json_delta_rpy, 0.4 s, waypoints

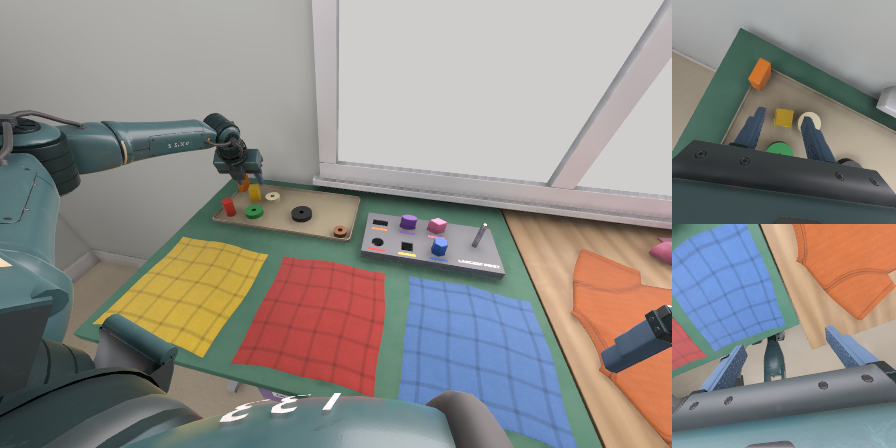R 328 -257 965, 0 0 -100, 0 -100 0, 110. L 591 530 860, 44 21 -87, 43 -90 -1, 51. Base. Head 24 41. Camera 106 34 1253, 69 31 -66, 41 -91 0

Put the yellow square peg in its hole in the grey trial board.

{"right": {"position": {"x": 0.0, "y": 0.1, "z": 0.0}}, "left": {"position": {"x": 5.1, "y": 2.4, "z": -42.1}, "rotation": {"roll": 0.2, "pitch": -0.4, "yaw": 1.1}, "grip": 0.42}, "base": {"forward": 0.0, "left": 0.1, "turn_left": 0.0}}
